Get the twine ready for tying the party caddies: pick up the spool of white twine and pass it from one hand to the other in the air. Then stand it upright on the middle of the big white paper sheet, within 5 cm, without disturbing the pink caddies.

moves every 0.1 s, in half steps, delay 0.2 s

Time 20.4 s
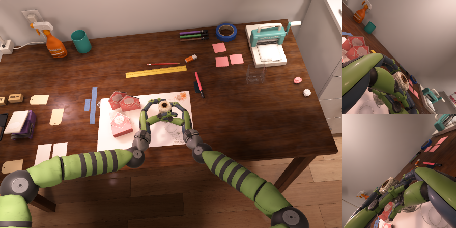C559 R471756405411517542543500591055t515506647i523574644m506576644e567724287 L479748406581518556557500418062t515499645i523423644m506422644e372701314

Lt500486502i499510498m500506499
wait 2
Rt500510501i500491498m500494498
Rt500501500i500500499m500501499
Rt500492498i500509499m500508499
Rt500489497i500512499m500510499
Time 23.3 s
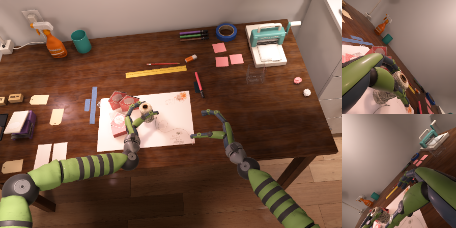C559 R510749386411517542543500590096t515485645i523596644m506596644e587726254 L457762415565517574575500434057t514494647i523423644m506421644e367711315

hold
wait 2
L500500498
L500504498
L500512498
L497518496
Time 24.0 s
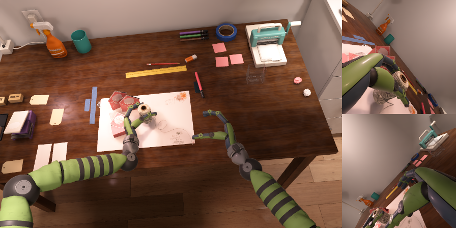C559 R511748385411517542542500591096t515485645i523596644m506596644e587726253 L455764415565517574575500434057t514494647i523423644m506421644e367712315

L497520496
L497516496
hold
hold
hold
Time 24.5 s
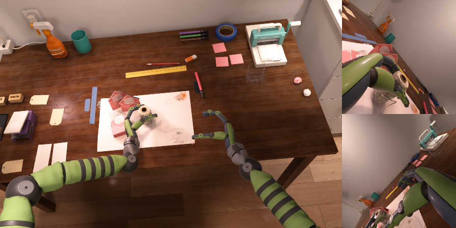C559 R511748385411517542542500591096t515485645i523596644m506596644e587726253 L455768415565517574575500434057t514494647i523423644m506421644e368715315

hold
Lt500495500i500505499m500503499
Lt499500500i500499500m500499500
Lt500501500
Lt500501500i500499500m500499500
Lt500501500i500498500m500498500
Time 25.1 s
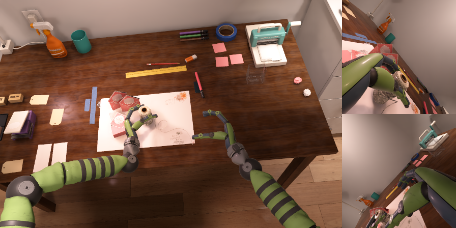C559 R511748385411517542542500591096t515485645i523596644m506596644e587726253 L455768415565517574575500434059t515496646i524422644m506420644e368715315

Lt500503500i500497500m500497500
Lt500510498i500491500m500492500
hold
hold
Lt501504499i500496500m500497500
